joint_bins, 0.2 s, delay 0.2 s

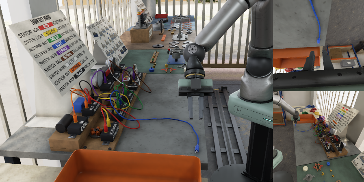R joints -26 20 -36 116 74 42 77, 583 64 93, 49 44 -76, -67 74 0, 20. Torso joints 424. Base. Camera 1241 560 527, -59 -71 -39, -75 65 -5

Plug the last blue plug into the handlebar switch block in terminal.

129 134 134 136 170 123 97 47 128 128 128 128
